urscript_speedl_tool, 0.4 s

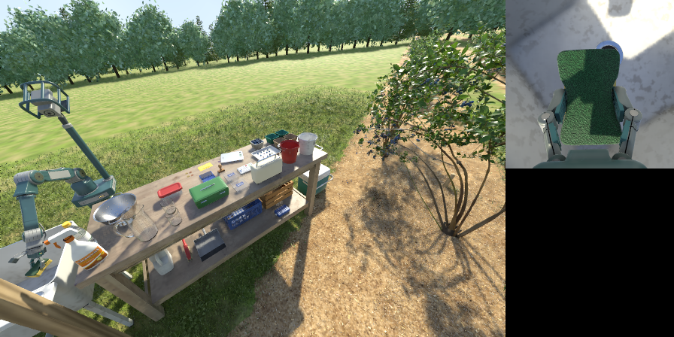R -1406 959 481, -4 86 -51, -100 -7 -3, 47. Base. Camera 1751, -5 58 81, 100 9 0

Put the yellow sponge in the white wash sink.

speedl(in_tool([-0.076, -0.019, 0.213, 0.00, -0.01, 0.01]), a=5)
rq_move(89)
set_base([0.000, 0.000, 0.000])
